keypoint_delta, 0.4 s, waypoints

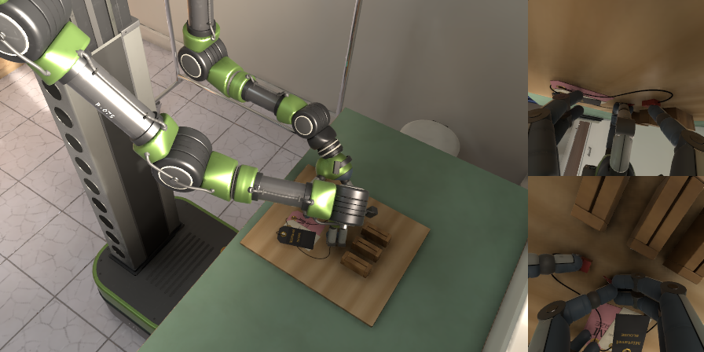R 186 1037 657, 0 100 0, -4 0 -100, 0, tips 0 -7 128, 12 4 130, -12 3 130. L 174 1013 704, -11 66 -74, 99 8 -7, 90, tips 0 54 145, 12 -53 147, -12 -53 147. Base. Camera 1865, 1 78 63, 100 -1 0

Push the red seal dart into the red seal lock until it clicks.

R501500506516499496526497488t500502499i500496498m500498499 L500506500491502501501498500t500498501i500500500m500500500 B500500500
